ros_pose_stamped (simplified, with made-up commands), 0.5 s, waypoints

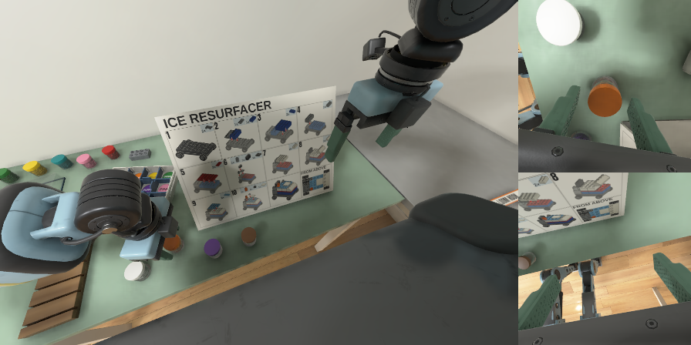R 366 -280 244, 0 0 -100, 0 -100 0, 110. L 384 140 46, 1 1 -100, 96 -28 0, 57. Base. Camera 204 -24 477, 57 -20 -80, -33 -95 0
right_pose: {position: {x: 0.3660, y: -0.2796, z: 0.2437}, orientation: {x: -1.000, y: 0.000, z: 0.000, w: 0.000}}
right_gripper: {position: 0.1100}
left_pose: {position: {x: 0.3837, y: 0.1395, z: 0.0461}, orientation: {x: -0.799, y: -0.601, z: -0.006, w: 0.002}}
left_gripper: {position: 0.0574}
base: {forward: 0.0000, left: 0.0000, turn_left: 0.000}

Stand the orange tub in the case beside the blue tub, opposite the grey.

right_pose: {position: {x: 0.3660, y: -0.2796, z: 0.2432}, orientation: {x: -1.000, y: 0.000, z: 0.000, w: 0.000}}
left_pose: {position: {x: 0.3835, y: 0.1387, z: 0.0510}, orientation: {x: -0.798, y: -0.602, z: -0.006, w: 0.002}}
left_gripper: {position: 0.0327}
base: {forward: -0.0001, left: 0.0002, turn_left: 0.000}
